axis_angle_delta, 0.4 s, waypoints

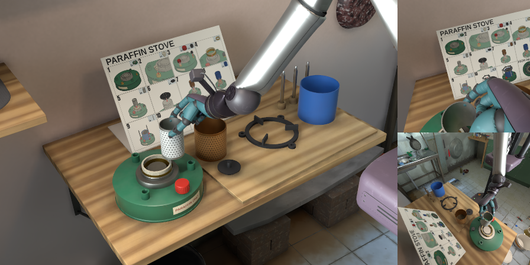R 607 311 210, 33 64 -69, 89 -45 0, 36, tips 15 12 124, 15 81 125, 6 45 63, -10 43 56, -22 42 51. Base. Camera -318 747 868, 73 -40 -56, -51 -86 -4

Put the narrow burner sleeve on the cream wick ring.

position: 1.6 4.4 -1.4; rotation: 0.12 0.01 0.99 3.3; gripper: 2.1; thumb: 0.1 1.6 -0.2; index: 0.1 -1.5 -0.2; middle: 0.0 0.0 0.0; ring: 0.0 0.0 0.0; little: 0.0 0.0 0.1
base: 0.0 0.0 0.0
